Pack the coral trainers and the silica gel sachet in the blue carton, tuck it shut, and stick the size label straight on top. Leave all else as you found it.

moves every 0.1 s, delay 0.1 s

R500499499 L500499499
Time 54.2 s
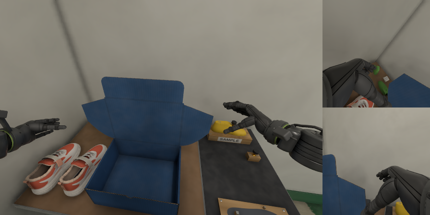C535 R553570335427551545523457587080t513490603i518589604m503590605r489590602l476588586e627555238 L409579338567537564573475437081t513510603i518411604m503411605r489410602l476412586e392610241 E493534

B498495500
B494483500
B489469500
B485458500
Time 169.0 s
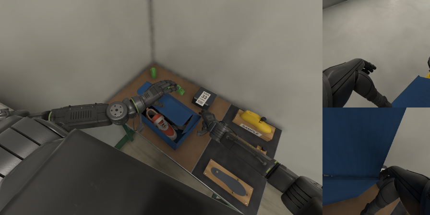C558 R555671334499598521496479598080t513489603i518589604m504589605r489590602l476588586e594604243 L506609329567562542448579467081t513510603i518411604m503410605r490410602l477413586e393588285 E525557

R494503496 L499530497497500504500e505514490
R496501497 L499532497497500505500
L499533497496500507500
L499533497496500507500
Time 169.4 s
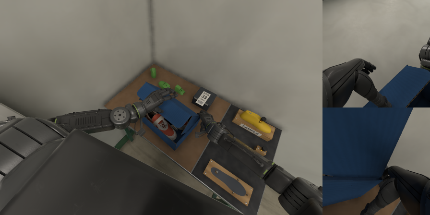C558 R554672333499598521496479598080t513489603i517590604m504589605r489590602l476588586e593605242 L506618328564566540444575465081t513510603i518411604m503410605r490410602l477413586e394592282 E525557

L499533498495500508500
Ri502498501 L500533498494500510500
L501532499493500511500
L502531500492500512500
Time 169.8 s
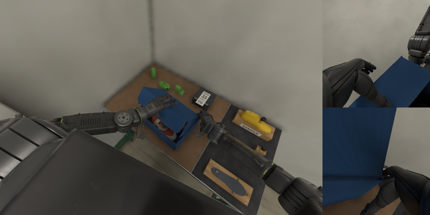C558 R554672333499598521496479598080t513489603i517590604m504589605r489590602l476588586e593605242 L506630327557574536437567460081t513511603i518411604m503410605r490410602l477413586e396593285 E525557

L503530501492500513500
Ri502497501 L503529501493500513500
L503528502493500512500
L504527502494500510500
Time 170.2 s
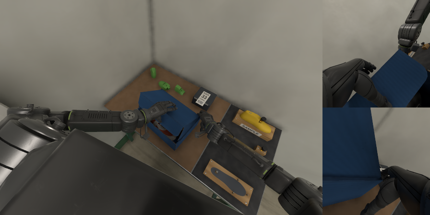C558 R554672333499598521496479598080t513489603i517589604m504589605r489590602l476588586e593605242 L506643328543586528428551454081t513511603i518411604m503410605r490410602l477413586e401592294 E525557

L504525503495500509500t499499500
L504524502496500507500
L502522500497500505500e511504509
L499521498t499498501
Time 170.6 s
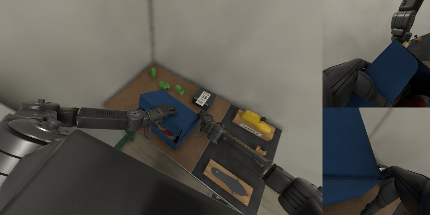C558 R554672333499598521496479598080t513489603i518588604m504589605r489590602l476588586e593605242 L507651329536591523424542451081t513512603i518411604m503410605r490410602l477413586e404593298 E525557

Ri502499500 L496518494
L491515490t499497501
R503497499 L487510487501501499500t499496501m500501500
R508493501i501500500 L484506484501501498500
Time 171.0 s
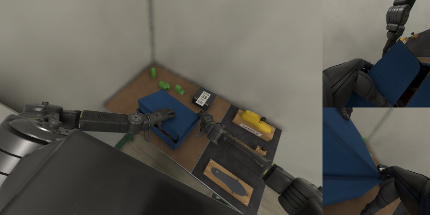C558 R553672333499598521496479598080t513489603i519588604m504589605r489590602l476588586e593605242 L505657327535591522423541451081t513512603i518409604m503409605r490410602l477413586e405595297 E525557

R513487500 L483505483500500499500i500502501
R516481497i499501500 L483507482499500502500t500499500
R518475491 L485512484497500505500t501501500i499503501m500502500
R518470486i499501500 L488516486495500509500t501502500
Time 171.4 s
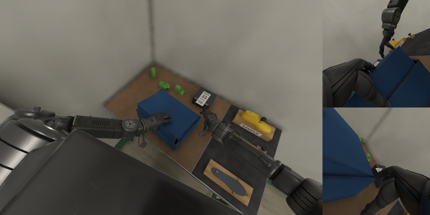C558 R558668333499598521496479598080t513489603i519589604m504589605r489590602l476588586e596603242 L500659322535591522423541451081t512509603i518410604m503410605r490410602l477413586e401594292 E525557

R518466482 L491519489494500510500
R518465480i499500500e527477483 L494520492495500509500
R514472483 L496518494496500506500
R508483490 L497514497i501501500
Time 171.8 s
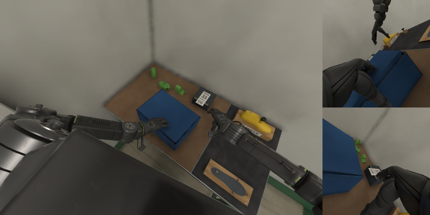C558 R565655327499598521496479598080t513489603i518589604m504589605r489590602l476588586e607595235 L496667318525596516419529449081t513511603i517412604m503410605r490410602l477413586e402594294 E525557

L498509498i501500500
Li501499500m500500501
hold
hold
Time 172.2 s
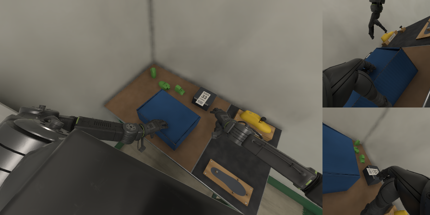C558 R566654326499598521496479598080t513489603i518589604m504589605r489590602l476588586e608593234 L496669318524596515419528449081t513510603i518411604m503410605r490410602l477413586e403594294 E525557

hold
R505490483504503500500 L499490498m500501500
R509481467507506500500 L498479496
R512474454510508499500 L497469495
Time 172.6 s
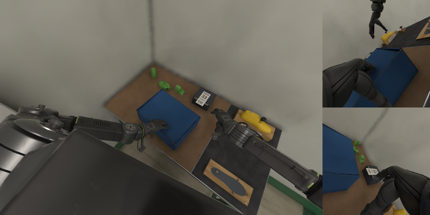C558 R566652323500597523497477597080t513489603i517589604m504589605r489590602l476588586e609593232 L496667317524596515419528448081t513510603i518411604m503410606r490410602l477413586e402594293 E525557

R513472450511509499500 L497464494
R513472450511509499500 L498459496
R513472451511509500500e511483450 L499458498
R513473452511509500500e510478453 L499469500
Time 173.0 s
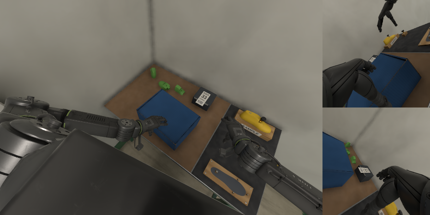C558 R572641305504593537509463593080t513489603i517589604m504589605r489590602l476588586e614590210 L495653316523596515419528448081t513510603i518411604m503411605r490410602l477413586e398584298 E525557

R512474455510508499500
R508482468507506499500 L500495499
R503490483
hold
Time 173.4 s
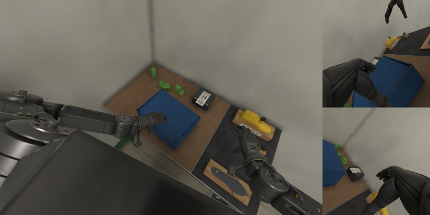C558 R575634294508589544515455588080t513489603i517589604m504589605r489590602l476588586e616584200 L495649316523596515419528448081t513510603i518411604m503411605r490410602l477413586e397582299 E525557

hold
hold
hold
hold
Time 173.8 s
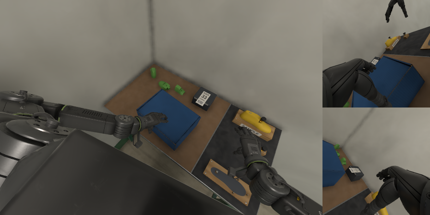C558 R575634294508589545515455588080t513489603i517589604m504589605r489590602l476588586e616584199 L495649316523596515419528448081t513510603i518411604m503411605r490410602l477413586e397582298 E525557

R500499498
R500499497 L498500499
hold
L499500499
hold
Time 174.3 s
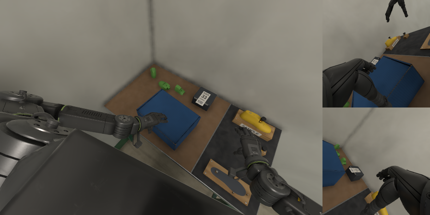C558 R575634293508589545515455588080t513489603i517589604m504589605r489590602l476588586e616583198 L494649316524596515419528448081t513510603i518411604m503411605r490410602l477413586e397582298 E525557

hold
L501499499
L505495499501501497500
L514489498502502493500
L525481496503504487500
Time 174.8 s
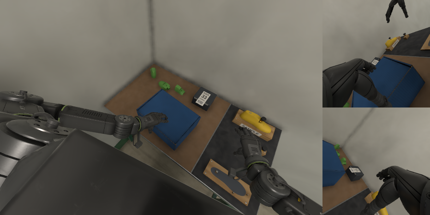C558 R575634293508589545515455588080t513489603i517589604m504589605r489590602l476588586e616583198 L496648316525596515419529449081t513510603i518411604m503411605r490410602l477413586e397582298 E525557

L536471494504505481500
L544462490504508475500
L547453486505510471500
L547447482506512469500
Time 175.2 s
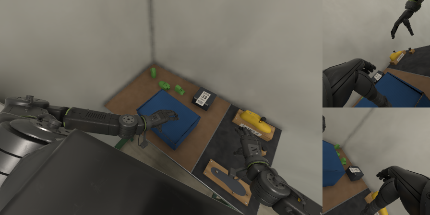C558 R575634293508589545515455588080t513489603i517589604m504589605r489590602l476588586e616583198 L511635314552584517427554458081t513510603i518411604m503411605r490410602l477413586e400589296 E525557

L543444478506514469500
L537445475507515472500e515535476
L530451475508515477500e517534473
L522460478509514483500e518534469
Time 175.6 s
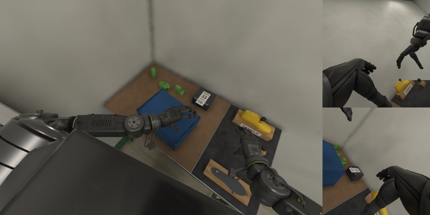C558 R575634293508589545515455588080t513489603i517589604m504589605r489590602l476588586e616583198 L526616306579560511443579475081t513510603i518411604m503411605r490410602l477413586e405600289 E525557

L515473485509510490500e518534462
L508487495508505498500e519533457
L501500506505498506500e519529454
L493513517502491513500e518524454
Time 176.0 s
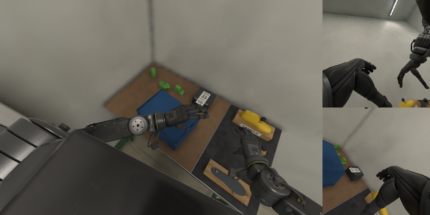C558 R575634293508589545515455588080t513489603i517589604m504589605r489590602l476588586e616583198 L530609302584554509447584487081t513510603i518411604m503411605r490410602l477413586e409608280 E525557

L484524528499484518500e516519455
L474531537496478520500e515516454
L464535541493473521500e515513455
L456535540492470520500e514509457
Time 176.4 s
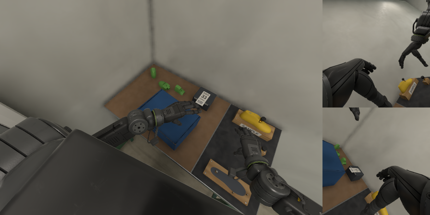C558 R575634293508589545515455588080t513489603i517589604m504589605r489590602l476588586e616583199 L524618313568570521435572475081t513510603i518411604m503411605r490410602l477413586e415616265 E525557

L451534536491469519500e513506460
L450530530492470516500e513504465
L454524523493473514500e511503471
L462518516495479510500e509502478
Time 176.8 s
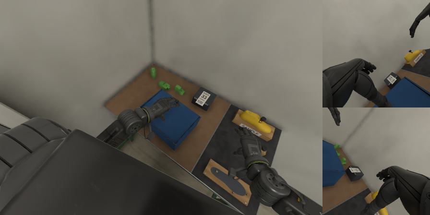C558 R575634293508589545515455588080t513489603i517589604m504589605r489590602l476588586e616583199 L507630326542585532436553444081t513510603i518411604m503411605r490410602l477413586e418618252 E525557

L473511510497485507500e507501485
L485506505499492504500e505501492
hold
hold
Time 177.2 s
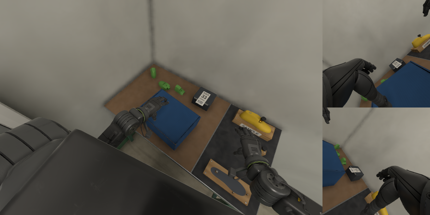C558 R575634293508589545515455588080t513489603i517589604m504589605r489590602l476588586e616583199 L497634330529589535443545432081t513510603i518411604m503411605r490410602l477413586e421618245 E525557

hold
hold
L500499499500500500500 B503499494
B512496479
B522493461
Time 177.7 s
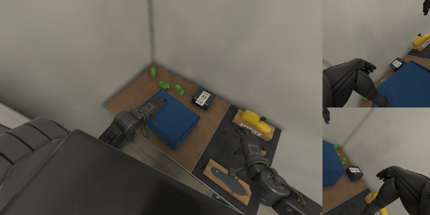C558 R575633293508589545515454588080t513489603i517589604m504589605r489590602l476588586e617583198 L498634330529589535443546432081t513510603i518411604m503411605r490410602l477413586e423618248 E525557

B529490449
B531489444
B529490449
B522493462
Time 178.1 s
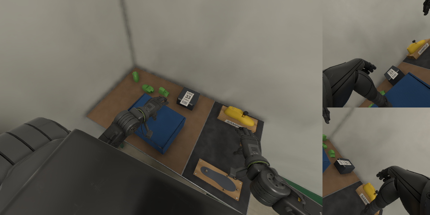C558 R575634293508589545515455588080t513489603i517589604m504589605r489590602l476588586e616583198 L498634330529589535443545432081t513510603i518411604m503411605r490410602l477413586e421618245 E525557

B511496481
hold
hold
hold
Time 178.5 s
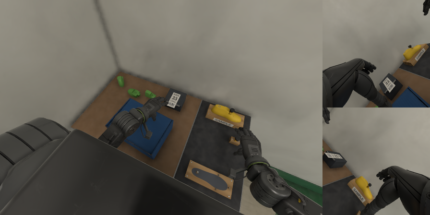C558 R574634292508589545516455588080t513489603i517589604m504589605r489590602l476588586e615583197 L497634329529589535443545432081t513510603i518411604m503411605r490410602l477413586e420618244 E525557

hold
hold
hold
L499499499
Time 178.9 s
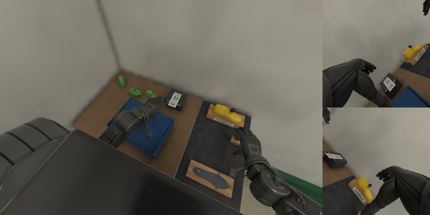C558 R575634293508589545515455588080t513489603i517589604m504589605r489590602l476588586e616583198 L498634330529589535443545432081t513510603i518411604m503411605r490410602l477413586e421618245 E525557

hold
hold
hold
hold
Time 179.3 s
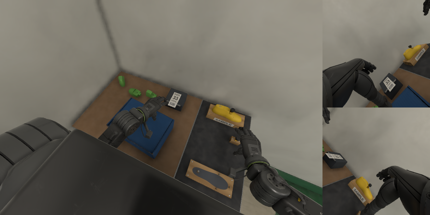C558 R575634293508589545515455588080t513489603i517589604m504589605r489590602l476588586e616583199 L498634330529589535443545432081t513510603i518411604m503411605r490410602l477413586e421618245 E525557

L507511514499497501500t500499501i500502501m500501500r500501500l499502501
L514522528498494501500t500493501i500507501m500507500r500507500l500504502
L519531538498491501500i500507501m500502500r500506500l500502501
L520533541498491501500t500494502i500502501m500502500r500506500l500501501e537514527
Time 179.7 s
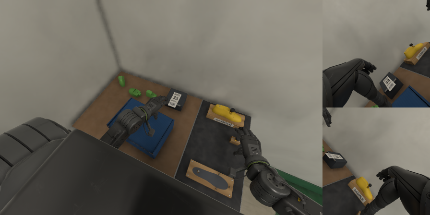C558 R575634293508589545515455588080t513489603i517589604m504589605r489590602l476588586e616583199 L500639336527590535445544429080t513508604i518416606m503414605r490414602l477418589e429622250 E525557

L521533541498491502500t500500501i500501500m500502500r500501500l499502501e532510533
L521533540498491502500t499500500i500504500m500505500r500504500e525506540
L520532540497490502500t499499499i500502499r500504500e523503543
L519532540498490502500t500497500i500497499m500505500e522500544
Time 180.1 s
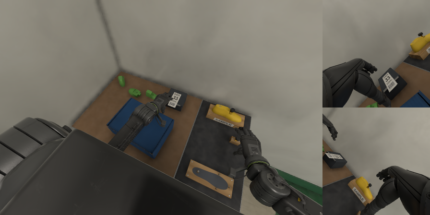C558 R575634293508589545516455588080t513489603i517589604m504589605r489590602l476588586e616583199 L507649348522591535452541423073t513504605i518420607m503416605r490417602l476420590e437625259 E525557

L517532538498491501500t500496500i500495498e521497542
L515532533499493501500i500495498e520496537
L511530524i500495498e518496526
L506526514t500497501m500501500e513497518
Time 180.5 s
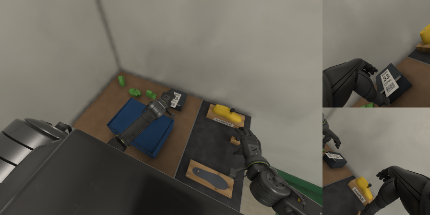C558 R575634293508589545516455588080t513489603i517589604m504589605r489590602l476588586e616583198 L514662363516593534460538416066t513500605i518421607m504421605r490421602l476420590e446624275 E525557

L502517506500499500500t500500499i500494498e507498510
Li500497499
L499502500t500501499i500498498
Lt500501500i500498499
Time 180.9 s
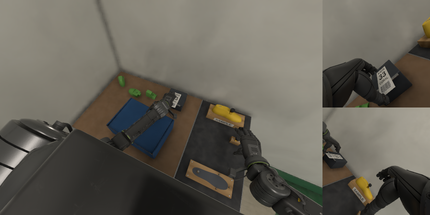C558 R575634293508589545515455588080t513489603i517589604m504589605r489590602l476588586e616583198 L515668365516593534461538416066t513499605i517419607m504422605r490421602l476420590e447624277 E525557

Li500497498m500499500
Li500496498
Lt500498500i500492498m499500500
L499499500t500493501i500495499m500502500
L499499501t500501500i500498499m500500499
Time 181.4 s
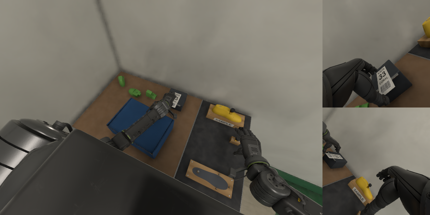C558 R575634293508589545515455588080t513489603i517589604m504589605r489590602l476588586e616583198 L515668365516593534461538416067t513499605i517418606m503421605r490421602l476420590e447624277 E525557

Lt500502500m500499500
Lm500499500
Li500502499
L498500499i500503499
hold
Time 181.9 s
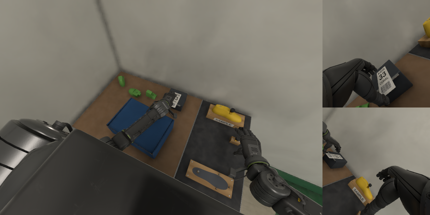C558 R575634293508589545515455588080t513489603i517589604m504589605r489590602l476588586e616583198 L515668366516593534461538416066t513500605i517420605m503421605r490421602l476420590e447624278 E525557

L499504500t500495500i500500501m500502500r500504500l501503501
L500512501t500496500i500504500m500505500r500505500
L501518502t500496500i500505500m500505500
L501519503t500496500i500502500m500505500r500505500l500507501
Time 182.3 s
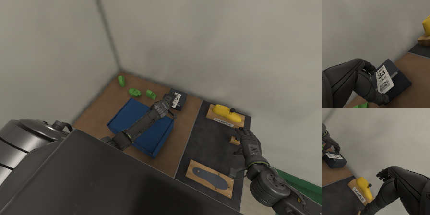C558 R575634293508589545515455588080t513489603i517589604m504589605r489590602l476588586e616583198 L515671366516593534461538416060t513496605i517423606m503424605r490425602l477423591e448624278 E525557

L502515504i500504500m500505500r500505500l500507501
L502509506t500496500i500504500m500505500r500505500l500506500
L503504507t500497500i500503500m500505500r500505500l500505500
L503502508t500496500i501504500m500505500r500505500l500505500
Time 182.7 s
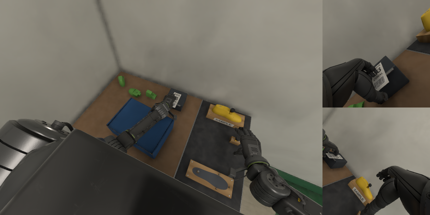C558 R575634293508589545515455588080t513489603i517589604m504589605r489590602l476588586e616583198 L516676368516593534461538416050t513492605i517428606m503431605r490431602l477431592e453623279 E525557

L502498507i501504500m500505500r500505500l500505500
L501494504t500496500i500504500m500505500r500505500l500505500
L500491501t500496500i500504500m500505500r500505500l500505500
L499489499t500501500i500505500m500505500r500505500l500505500
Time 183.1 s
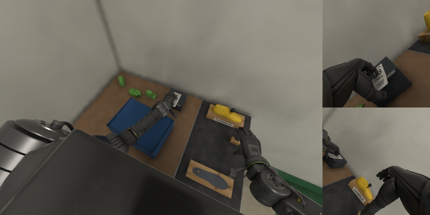C558 R575634293508589545516455588080t513489603i517589604m504589605r489590602l476588586e616583198 L517675370516593534461538416041t513488605i518432606m503437605r490437602l477437592e453623281 E525557

L499490499i500505500m500505500r500505500l500505500
L499492500i500505500m500505500r500505500l500505500
L500495501i500506500m500505500r500505500l500505500
L500496502i500506500m500505500r500505500l500505500
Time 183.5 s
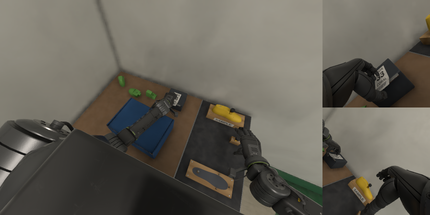C558 R575634293508589545515455588080t513489603i517589604m504589605r489590602l476588586e616583198 L517672370516593534461538416037t513490605i518437606m503442605r490443602l477443592e452623281 E525557

L500497502i500506500m500505500r500505500l500505500
L500498502i500506500m500505500r500505500l500505500
L500498501i500506500m500505500r500505500l500505500
L500498501i500506500m500505500r500505500l500505500
